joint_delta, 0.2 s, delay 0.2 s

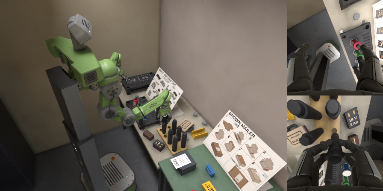R joints 11 -14 47 75 53 -138 -124, 459 -274 906, 0 0 -100, -97 26 0, 12, tips 19 -14 146, 18 14 146, -18 15 146, -18 -14 146. L joints 15 -34 83 65 117 151 -118, 421 288 1000, 0 0 -100, 77 -64 0, 126, tips 18 74 147, 18 -74 147, -18 -74 147, -18 74 147. Torso joints 795. Base. Camera -321 -1036 2022, 48 62 -62, 78 -63 -3

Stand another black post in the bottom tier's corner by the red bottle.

R366466590495589385689488t499507497i500489496m500489496r500511496 L500501495503503497503500 T502 B500500500
